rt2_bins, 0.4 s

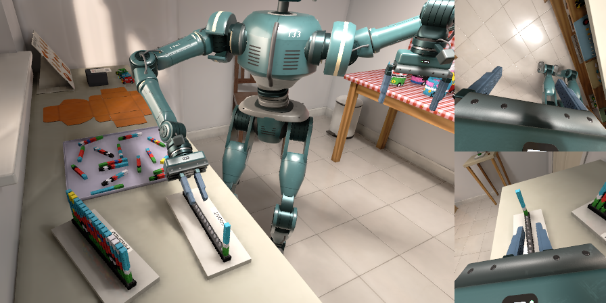R 620 -74 120, 61 62 -49, 71 -70 -1, 24. L 348 391 361, 0 0 -100, 0 -100 0, 110. Base. Camera 1187 164 628, -82 -24 -51, -31 95 4

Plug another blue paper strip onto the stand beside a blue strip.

0 86 59 130 88 170 123 199 128 128 128 128 128 128 0 128 128 128
